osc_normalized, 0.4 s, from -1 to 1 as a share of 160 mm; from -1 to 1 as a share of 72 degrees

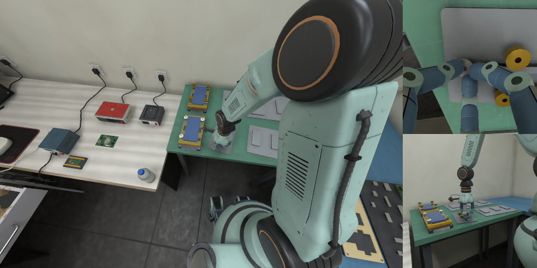R 336 108 849, 1 0 -100, 65 -76 1, 6, tips 0 -16 147, 7 4 146, -8 4 147. Base. Camera 39 210 1503, 49 0 -87, -1 -100 0

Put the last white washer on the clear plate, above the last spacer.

[0.021, 0.055, 0.168, 0.000, 0.000, 0.000, 1.00, 0.000, 0.000, 0.000, 0.000, 0.000, 0.000, 0.000, 0.000, 0.000, 0.000, 0.000, 0.000]
